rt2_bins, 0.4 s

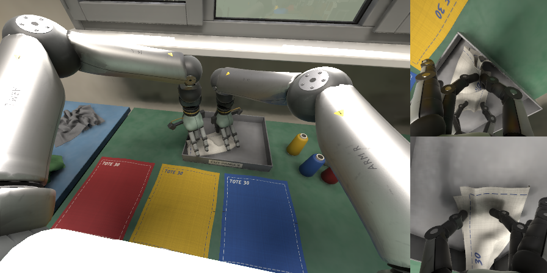R 639 18 824, 0 0 -100, -79 -62 0, 40, tips 0 -30 145, 23 103 129, 0 28 147, -23 97 134. L 551 135 874, -1 1 -100, 78 62 0, 0, tips 0 12 144, 23 -86 142, 0 -6 144, -23 -78 145. Base. Camera 134 14 1372, 65 11 -75, 16 -99 0

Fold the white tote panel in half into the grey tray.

0 128 127 123 128 128 128 174 128 128 128 128 128 128 128 128 128 128 128 128 128 128 128 128 128 128 255 128 128 128 128 128 128 128 128 128 128 128 128 128 128 128
